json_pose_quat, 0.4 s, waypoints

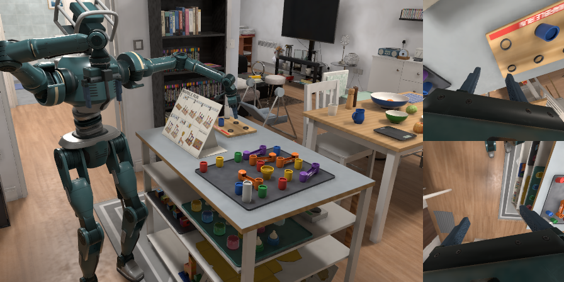R 443 -187 431, 0 0 -100, 0 100 0, 110. L 314 719 146, 8 27 -96, -62 77 17, 56. Base. Camera 1546 -837 779, -63 68 -38, 74 68 1
{"right": {"position": [0.443, -0.187, 0.431], "rotation": [0.000, 0.000, 1.000, 0.000], "gripper": 0.110}, "left": {"position": [0.314, 0.719, 0.146], "rotation": [0.081, -0.319, 0.937, 0.117], "gripper": 0.056}, "base": [0.000, 0.000, 0.000]}

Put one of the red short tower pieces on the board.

{"right": {"position": [0.443, -0.187, 0.432]}, "left": {"position": [0.408, 0.636, 0.145], "rotation": [0.092, -0.069, 0.993, 0.032]}}
